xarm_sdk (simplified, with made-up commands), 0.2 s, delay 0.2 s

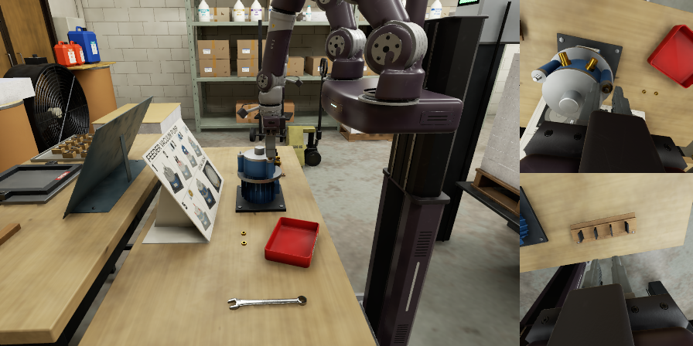R 263 -411 238, 0 0 -100, 1 -100 0, 20. L 314 -44 200, -1 0 -100, -1 100 0, 23. Base. Camera 373 892 534, -2 -92 -40, -100 3 -1
right.set_servo_cartesian([262.6, -410.8, 237.6, 179.9, -0.2, 0.5])
right.set_gripper_position(180)
left.set_servo_cartesian([313.6, -43.6, 200.4, 179.7, -0.5, -179.2])
left.set_gripper_position(208)
base.move(0.0, 0.0, 0.0)

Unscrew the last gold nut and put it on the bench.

right.set_servo_cartesian([263.2, -411.0, 238.7, 179.8, -0.2, 0.5])
left.set_servo_cartesian([313.8, -43.7, 187.7, 179.8, -0.5, -178.8])
base.move(0.1, 0.1, 0.0)
